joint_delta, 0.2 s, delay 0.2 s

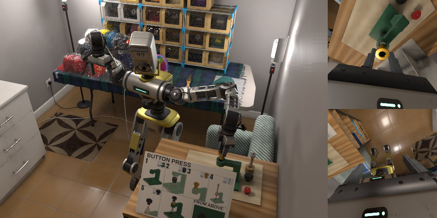R joints 163 16 -122 74 -24 108 -131, 328 -92 455, 0 0 -100, 0 -100 0, 110. L joints 40 114 -38 85 113 -94 111, 267 597 203, 6 -8 -99, 77 64 0, 37. Torso joints 387. Base. Camera 1332 927 1221, -69 -43 -58, -53 85 0

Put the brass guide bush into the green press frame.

L504501491504501506499490 B500500500
